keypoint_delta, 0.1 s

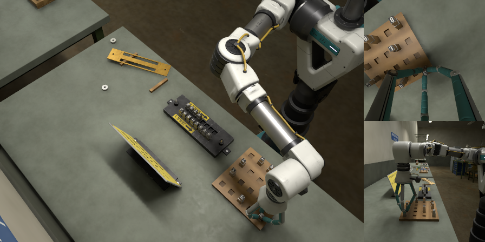R 248 1041 293, 0 100 0, -28 0 -96, 14, tips 0 -12 200, 12 7 200, -12 8 200. Base. Camera 1090, 0 85 52, 100 0 0

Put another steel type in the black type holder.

R500500500496500487504500513t500505498i490494496m510493496 B500500500
